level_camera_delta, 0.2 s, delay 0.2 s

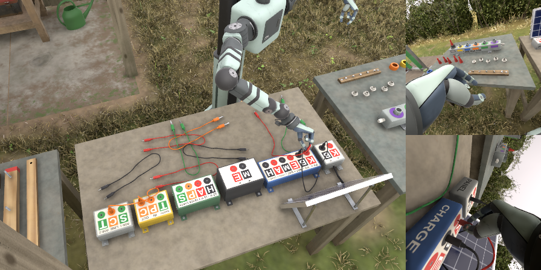R 459 1152 760, 15 61 -78, 99 -4 16, 1, tips 14 30 104, 14 49 106, 6 38 53, -9 36 46. L 747 987 1446, -31 84 -44, -82 0 57, 14, tips 13 -20 104, 13 -58 105, 6 -37 62, -9 -34 55. Base. Camera 1238, 0 81 58, 100 0 0

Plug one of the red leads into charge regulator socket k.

R500494498498500510502t500498500i500501500r500500500 L500500500500500500499t500500500i500500500m499500500r500500500 B500500500
